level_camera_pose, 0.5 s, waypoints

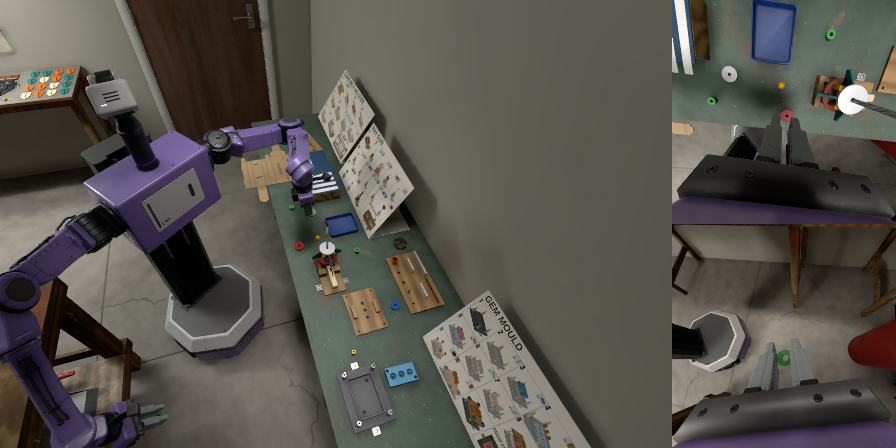R -431 1064 187, 48 81 35, 59 0 -81, 21. L -65 968 844, 10 99 2, 24 0 -97, 13. Base. Camera 1171, 3 78 63, 100 -4 0
R392766297548581535559500419021 L484742461510599502524500403013 B500500500

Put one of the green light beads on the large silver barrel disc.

R393766297547581535559500420000 L485743461510599503524500403013 B494500510
